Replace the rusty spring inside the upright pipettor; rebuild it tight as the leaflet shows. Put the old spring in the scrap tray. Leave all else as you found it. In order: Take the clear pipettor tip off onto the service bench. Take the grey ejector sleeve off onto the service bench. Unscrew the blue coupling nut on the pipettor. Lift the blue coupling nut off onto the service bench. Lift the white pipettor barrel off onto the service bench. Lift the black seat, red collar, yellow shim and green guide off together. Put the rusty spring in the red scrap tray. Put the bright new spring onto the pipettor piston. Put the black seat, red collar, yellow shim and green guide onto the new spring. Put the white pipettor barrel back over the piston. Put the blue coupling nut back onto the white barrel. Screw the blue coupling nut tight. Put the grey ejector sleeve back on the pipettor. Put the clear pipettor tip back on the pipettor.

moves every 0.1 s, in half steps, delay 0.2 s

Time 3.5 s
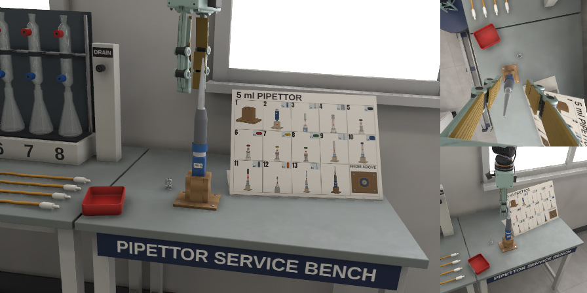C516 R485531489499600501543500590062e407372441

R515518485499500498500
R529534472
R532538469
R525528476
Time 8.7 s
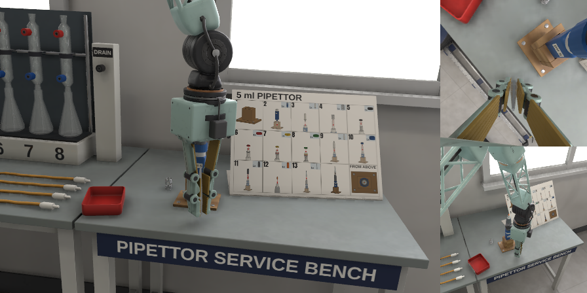C516 R493597454499600500579501562015e443407435

hold
R500502500
hold
hold
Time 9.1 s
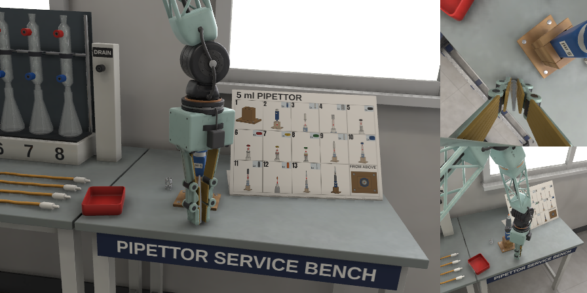C516 R493601454500600500579500561015e445410436

R500500500500500500527
hold
hold
hold
hold
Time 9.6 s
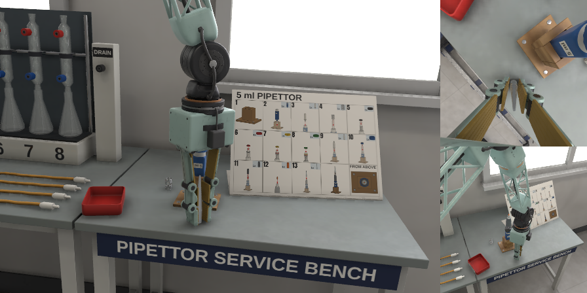C516 R493601454500600500579500561029e445410436

hold
R502496499
R508474492500504500500
R513448484500510500500
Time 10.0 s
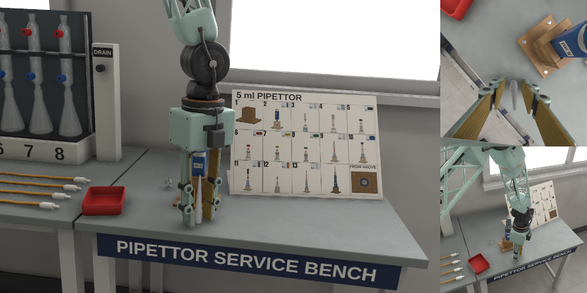C516 R493601454500600500579500561042e445410436

R517420479500512500500
R522404480498514501500
R519396488498516501500
R516396502498516501512
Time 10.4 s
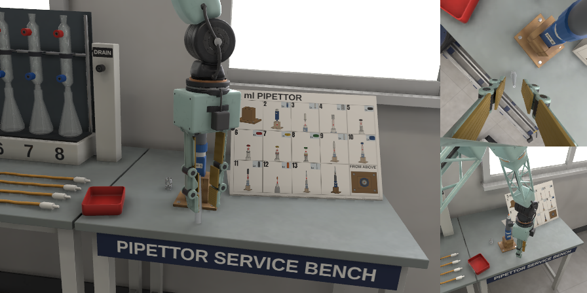C516 R497588451501600501583499555042e441403432

R508400525498516501500
R499410548499516503500
R486432574499516503500
R479454592500516500500
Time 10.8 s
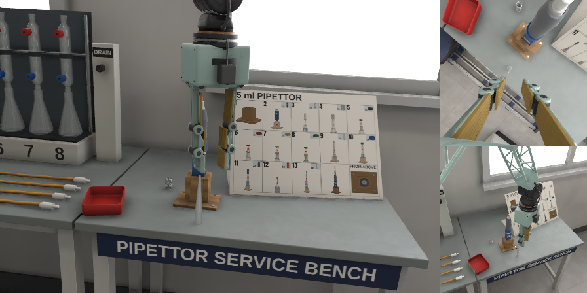C516 R499565453501600500590499544046e431389428

R472476601500516500500
R471488600501514502500
R478496579501510502500
R484500555503508501500
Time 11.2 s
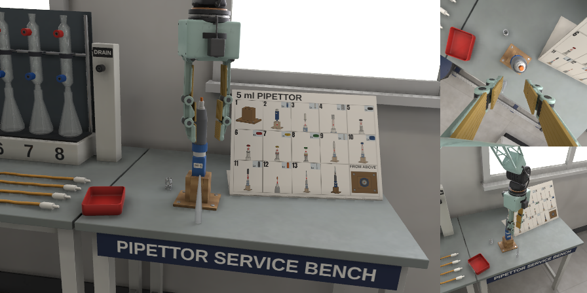C516 R494556473501600499594499533054e423384437

R491500526503504501500
R497500508
hold
hold
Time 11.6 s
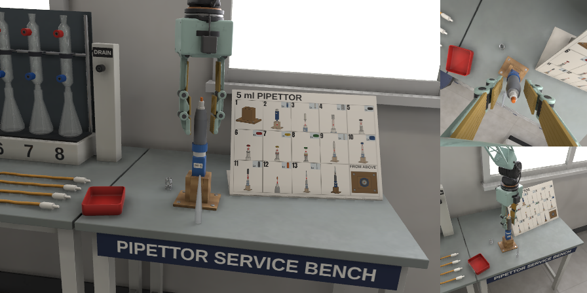C516 R491555483501600499596500528054e420385445

R500500500502500499467
hold
R500500500
hold
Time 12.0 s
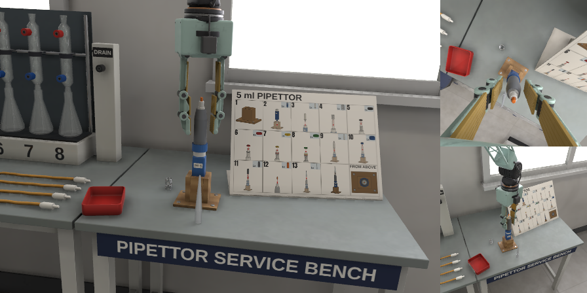C516 R491556483501600500596499528053e420385444

hold
hold
hold
hold
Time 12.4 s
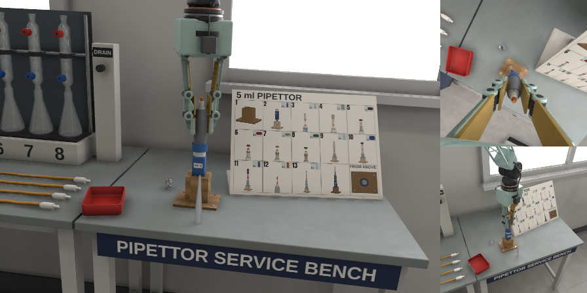C516 R491556483501600500596499528030e420385444

R500496500
R500492500
R501488502
R501492502
R500492500
R499492498
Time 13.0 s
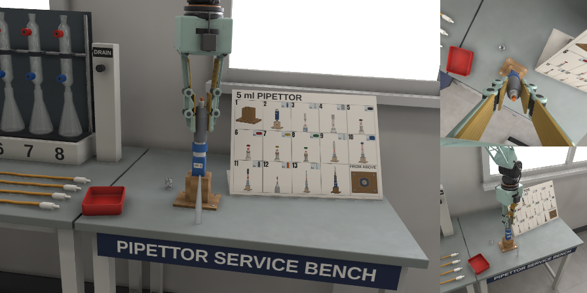C516 R491554483501600500596499528030e419384444

hold
hold
R500484500
R500464500
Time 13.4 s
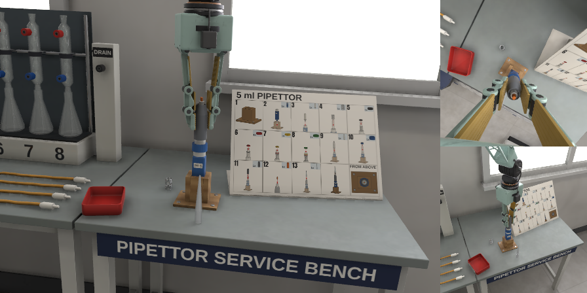C516 R491553483501600500596499528030e419383443

R500442500
R501434502499500503500
R500426500499500503500
R500428500
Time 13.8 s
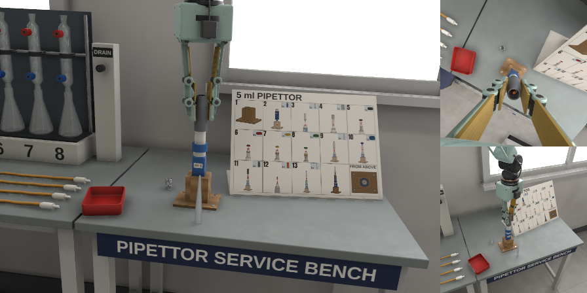C516 R491546483501600500596499528030e416379442

R499428498
R497428499501504502500
R493432494501508502500
R485444485498508501500
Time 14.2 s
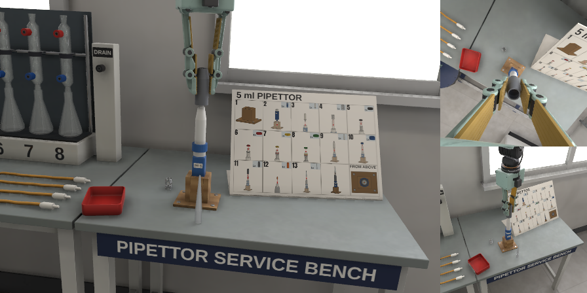C516 R491529483501600500596499528030e409372438

R474482474498510501500
R463526466498512501500
R461564465501514502500
R460582463501516502500
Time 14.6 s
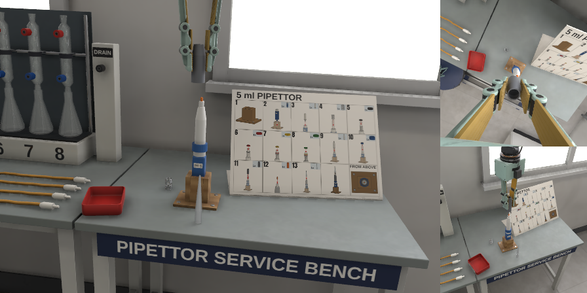C516 R488518479501600500598499522030e402366434

R463594466498516501500
R468596470498516501500
R471596473500516500500
R474600474500516500500
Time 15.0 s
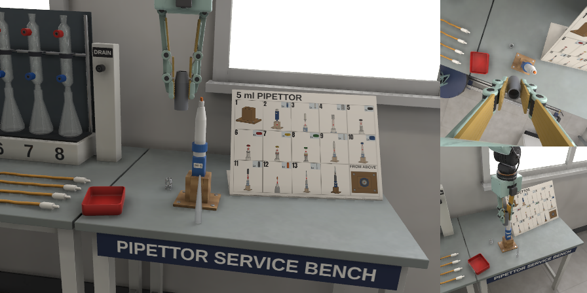C516 R479536472500600501599500510030e405367433

R475600478500516500500
R479600481500516500500
R482600484500516500500
R486602487499516498500
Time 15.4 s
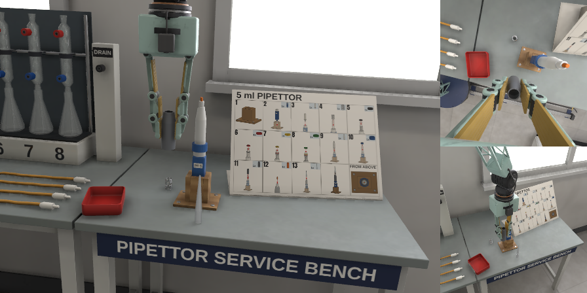C516 R473558466500600500600500498030e414376436

R486602488499516498500
R491596493501516497500
R496578495501512497500
R498558496500508500500
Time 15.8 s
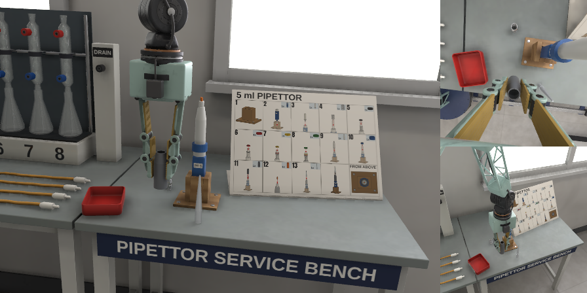C516 R470581463500600500599500485030e426389441

R499534498500504500500
R500522500
hold
R500504500
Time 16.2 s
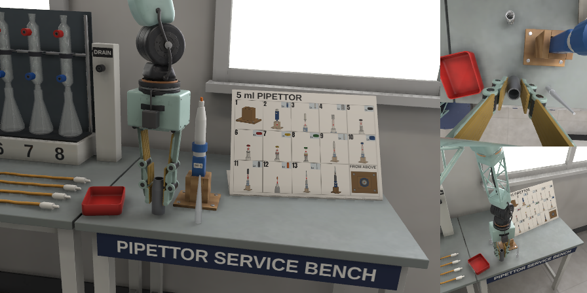C516 R469594462500600500598500478030e433399445

hold
hold
R500500500
hold
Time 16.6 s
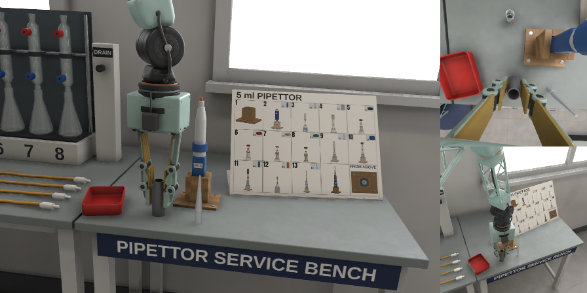C516 R469595462500600500598500478030e433399445

hold
hold
R500500500500500500523
hold
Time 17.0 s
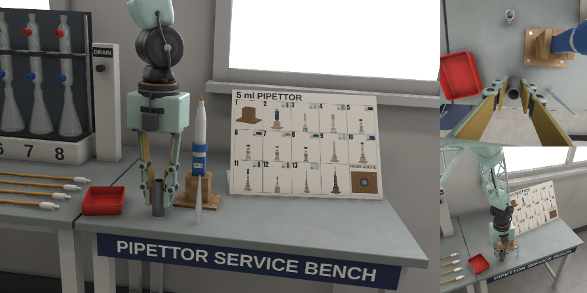C516 R469595462500600500598500478030e433399445

hold
hold
hold
hold
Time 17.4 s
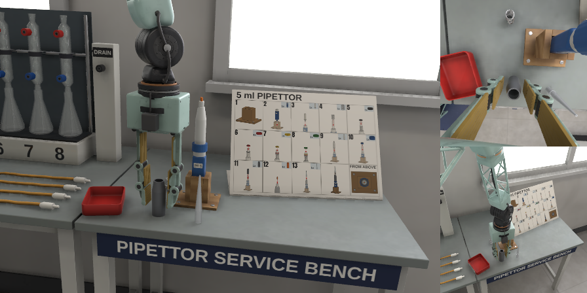C516 R469595462500600500598500478054e433399445

R502494506500502500500
R506482519500506500500
R510462533500510500500
R516440537500514500500
R521424528500518500504
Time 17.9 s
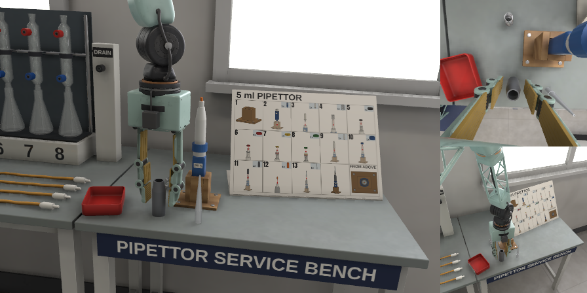C516 R470593464500600500597500476054e432398445

R529416511500518500500
R540420502501518502500
R551436508501518502500
R559456527500516500500
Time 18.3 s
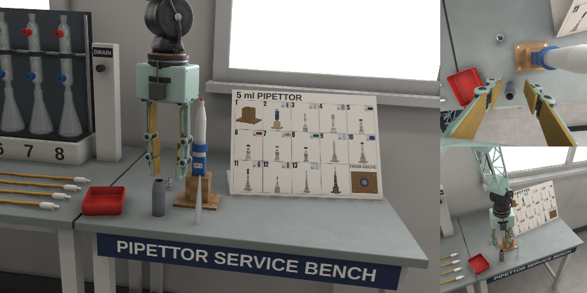C516 R474578470501600500593499464056e424389444

R557476547500516500500
R549490557500514500500
R536498548499510498500
R522500532501508497500
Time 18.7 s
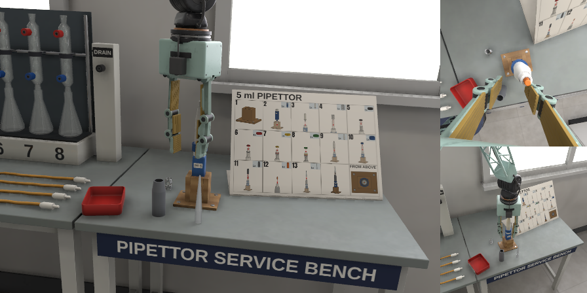C516 R488566477500600500587500451058e424389444

hold
R502502504
hold
hold
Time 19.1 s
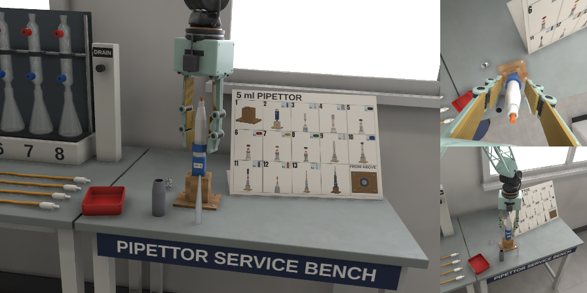C516 R492566483500600500585500447058e425391447

R500500500500500500469
hold
hold
hold
